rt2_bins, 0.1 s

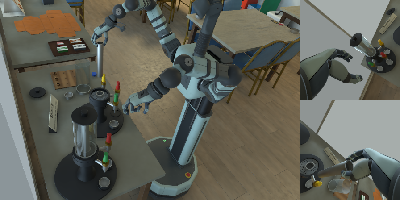R 511 -278 1250, 0 0 -100, 99 -13 0, 28, tips 12 19 104, 20 59 105, 5 61 105, -8 36 47. L 571 274 1286, -1 0 -100, -93 37 1, 55, tips 13 -5 104, 20 -73 105, 6 -73 106, -8 -34 55. Base. Camera 929 827 1939, -45 -60 -66, -87 47 16

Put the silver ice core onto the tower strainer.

0 132 141 121 128 128 134 213 128 128 128 128 128 128 128 128 128 128 128 128 128 128 128 128 128 128 79 128 128 128 128 128 128 128 128 128 128 128 128 128 128 128
